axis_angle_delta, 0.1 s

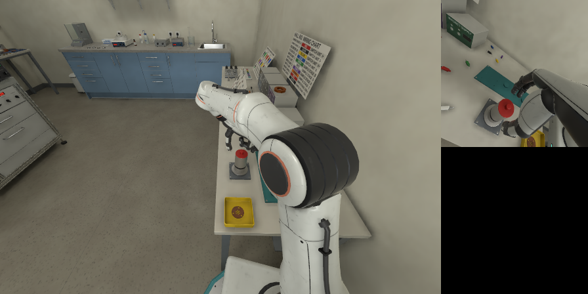R 574 205 179, 0 0 -100, 20 -98 0, 83, tips 21 14 177, 34 118 178, 9 119 178, -14 58 91, -31 56 82. Camera 22 176 682, 72 17 -68, 23 -97 0

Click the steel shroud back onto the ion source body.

position: -0.3 1.9 2.7; rotation: -0.34 -0.94 0.02 0.2; gripper: 8.3; thumb: 0.0 0.0 0.0; index: 0.0 0.0 0.0; middle: 0.0 0.0 0.0; ring: 0.0 0.0 0.2; little: 0.0 0.0 0.2
